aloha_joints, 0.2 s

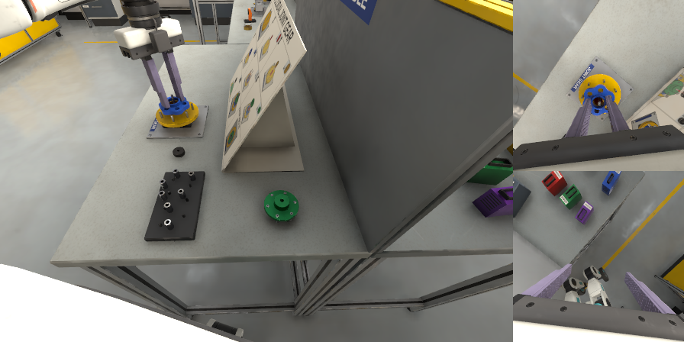R joints 154 69 -115 113 -55 114 -93, 310 -340 230, 0 0 -100, -64 -77 0, 128. L joints 107 37 -109 49 -70 95 -106, 584 372 76, -5 -6 -100, 91 -42 -2, 34. Torso joints 241. Base. Head 15 49. Camera 145 21 387, 63 17 -76, 27 -96 0
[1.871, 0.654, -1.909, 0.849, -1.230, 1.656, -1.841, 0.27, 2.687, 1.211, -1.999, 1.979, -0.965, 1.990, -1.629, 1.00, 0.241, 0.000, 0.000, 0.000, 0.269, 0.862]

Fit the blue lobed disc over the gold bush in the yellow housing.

[1.870, 0.653, -1.909, 0.842, -1.230, 1.657, -1.846, 0.00, 2.687, 1.212, -1.999, 1.980, -0.965, 1.990, -1.629, 1.00, 0.241, 0.000, 0.000, 0.000, 0.269, 0.862]
